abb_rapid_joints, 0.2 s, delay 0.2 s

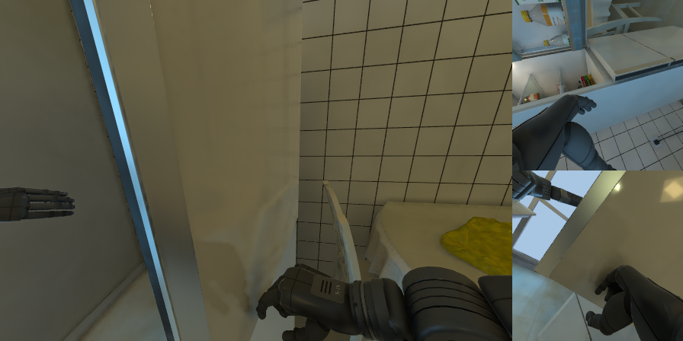R joints 138 30 -122 126 107 3 6, 367 85 989, 8 49 -87, 14 86 50, 20, tips 15 23 124, 15 71 126, 6 43 74, -10 40 66, -22 39 59. L joints 85 105 -52 66 131 -69 -120, 386 725 1088, 74 43 -52, -49 87 3, 96, tips 15 17 120, 21 -110 122, 4 -111 123, -13 -111 119, -28 -109 99. Torso joints 187. Base. Head 19 9. Camera 165 33 1315, 90 32 -30, 32 -95 -5
T_ROB_R: MoveAbsJ [137.9,30.3,-122.4,126.0,107.1,3.0,5.9], vmax, fine, tool0;
T_ROB_R: g_MoveTo 19.8;
T_ROB_R: Set_thumb [14.8,22.6,124.2];
T_ROB_R: Set_index [14.8,71.4,126.0];
T_ROB_R: Set_middle [6.5,43.5,73.8];
T_ROB_R: Set_ring [-9.8,40.5,65.6];
T_ROB_R: Set_little [-21.6,39.3,59.2];
T_ROB_L: MoveAbsJ [85.2,104.6,-51.9,66.2,130.8,-69.2,-120.0], vmax, fine, tool0;
T_ROB_L: g_MoveTo 96.0;
T_ROB_L: Set_thumb [15.0,16.5,120.5];
T_ROB_L: Set_index [21.2,-109.9,122.2];
T_ROB_L: Set_middle [4.4,-111.1,122.9];
T_ROB_L: Set_ring [-12.6,-111.1,118.8];
T_ROB_L: Set_little [-28.4,-108.9,99.2];
Set_torso [186.7];
Set_base [0.0,0.0,0.0];
Set_head [18.9,8.6];

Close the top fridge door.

T_ROB_R: MoveAbsJ [144.0,13.0,-128.8,117.1,119.3,16.9,4.9], vmax, fine, tool0;
T_ROB_R: g_MoveTo 19.7;
T_ROB_R: Set_thumb [15.5,22.4,124.3];
T_ROB_R: Set_index [15.2,70.7,125.2];
T_ROB_R: Set_middle [6.4,43.5,73.9];
T_ROB_R: Set_little [-20.6,38.8,58.9];
T_ROB_L: MoveAbsJ [85.2,104.6,-51.9,66.3,130.8,-69.2,-120.0], vmax, fine, tool0;
T_ROB_L: Set_thumb [15.0,16.7,120.4];
T_ROB_L: Set_index [21.2,-109.8,122.2];
T_ROB_L: Set_middle [4.3,-111.2,122.2];
T_ROB_L: Set_ring [-12.5,-111.0,118.9];
T_ROB_L: Set_little [-27.9,-109.6,99.1];
